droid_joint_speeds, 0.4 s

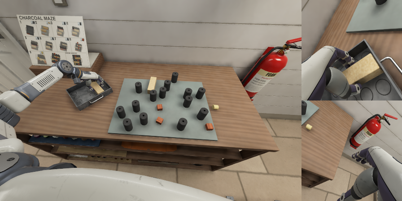R joints -28 60 64 120 77 -93 3, 360 -517 262, 0 0 -100, 100 0 0, 96, tips 15 -12 123, 21 106 124, 4 106 125, -13 107 122, -28 104 102. L joints 43 63 -48 69 98 -53 -46, 586 472 37, 0 1 -100, -82 58 0, 39, tips 15 -18 125, 24 -72 126, 7 -72 126, -10 -42 56, -22 -41 51. Torso joints 665. Base. Head 12 52. Camera 124 15 600, 60 13 -79, 21 -98 0

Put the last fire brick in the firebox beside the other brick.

[0.00, 0.00, 0.00, -0.01, 0.00, 0.00, 0.00, 0.00, 0.000, 0.000, 0.000, 0.000, 0.000, 0.000, 0.000, 0.000, 0.000, 0.000, 0.000, 0.000, 0.000, 0.000, 0.000, 0.18, 0.06, 0.00, 0.21, -0.10, -0.18, 0.24, 0.21, 0.000, 0.039, 0.000, 0.000, -0.046, 0.000, 0.000, -0.048, -0.002, 0.001, 0.005, 0.016, 0.001, 0.003, 0.012, 0.000, 0.000, 0.000, 0.000, 0.00, 0.00]
